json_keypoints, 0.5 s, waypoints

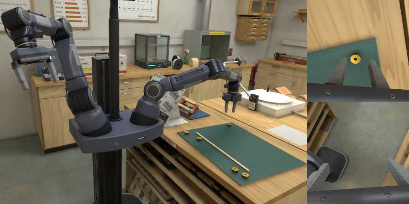R 256 -389 440, 35 20 -91, 50 -86 0, 110. L 146 738 111, 0 1 -100, 40 92 1, 40. Base. Camera 1159 -488 675, -80 50 -33, 51 86 4
{"right": {"points": [213.5, -413.1, 550.1, 223.0, -332.7, 440.2, 288.4, -445.0, 440.6]}, "left": {"points": [145.5, 736.9, 230.8, 158.0, 765.2, 111.0, 133.7, 710.1, 110.6]}, "base": [0.0, 0.0, 0.000]}

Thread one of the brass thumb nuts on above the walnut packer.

{"right": {"points": [212.2, -412.8, 550.1, 222.7, -332.0, 440.6, 287.2, -444.9, 440.7]}, "left": {"points": [173.4, 726.5, 230.8, 181.4, 755.7, 110.9, 166.9, 697.3, 110.8]}, "base": [-0.4, 0.0, 0.000]}
